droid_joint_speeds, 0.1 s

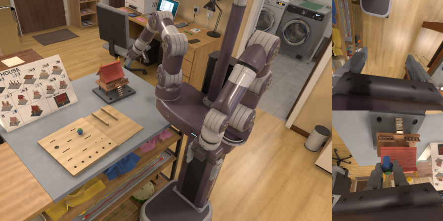R joints 114 -6 68 75 46 25 -75, -59 -617 236, 12 -49 -87, 98 22 1, 27. L joints 4 -12 26 126 0 40 -4, 301 204 298, 1 -1 -100, 0 100 -1, 94. Torso joints 840. Base. Camera 867 450 1013, -62 -48 -63, -68 73 11

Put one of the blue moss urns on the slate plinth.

[0.06, 0.31, 0.73, -0.68, 0.68, -0.20, -0.79, 0.99, 0.00, 0.00, 0.00, 0.00, 0.00, 0.00, -0.01, 0.00, 0.000, 0.000, 0.000, 0.00]
